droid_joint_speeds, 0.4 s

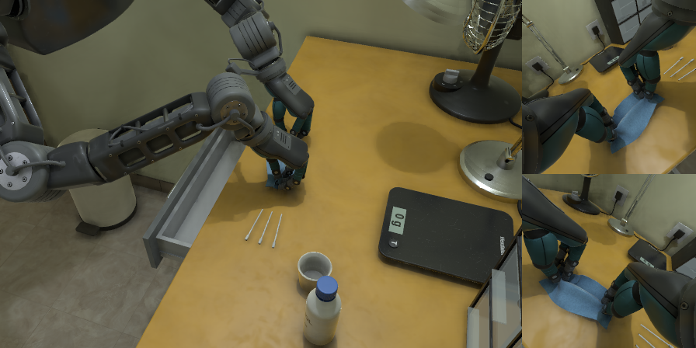R joints 47 29 -44 94 47 -77 22, 600 -103 919, -12 8 -99, 92 39 -8, 0, tips 15 39 125, 21 52 126, 4 51 126, -12 47 122. L joints 46 15 -53 100 20 -91 59, 562 -3 921, -3 -12 -99, -100 -3 3, 0, tips 16 -39 126, 22 -52 126, 4 -50 125, -12 -47 122. Torso joints 331. Base. Camera 865 -679 1561, -34 62 -71, 88 48 0

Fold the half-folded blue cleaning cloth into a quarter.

[0.00, 0.00, 0.00, 0.00, 0.00, 0.00, 0.00, 0.58, -0.003, -0.092, 0.011, 0.002, 0.082, 0.006, -0.002, 0.065, 0.004, -0.002, 0.064, 0.001, 0.00, 0.00, 0.00, 0.00, 0.00, 0.00, 0.00, 0.59, -0.005, 0.093, 0.010, 0.001, -0.078, 0.008, 0.001, -0.060, 0.003, 0.000, -0.062, 0.000, 0.000, 0.000, 0.000, 0.000]
